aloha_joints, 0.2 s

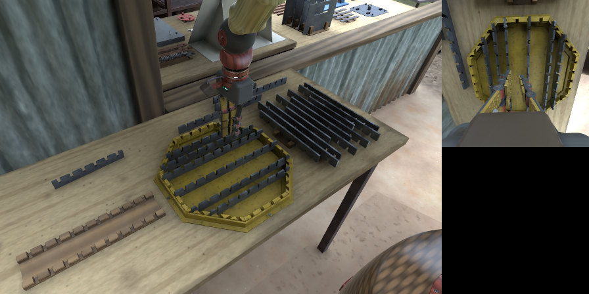R joints 0 41 15 89 0 35 85, 663 1 120, -1 -1 -100, -100 -10 1, 18. Torso joints 385. Base. Camera 141 358 662, 61 -38 -69, -50 -86 3
[-0.002, 0.711, 0.270, 1.545, -0.007, 0.617, 1.482, 0.14, 0.385, 0.000, 0.000, 0.000]

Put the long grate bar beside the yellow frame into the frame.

[0.011, 0.793, 0.226, 1.419, -0.008, 0.698, 1.469, 0.14, 0.385, 0.000, 0.000, 0.000]
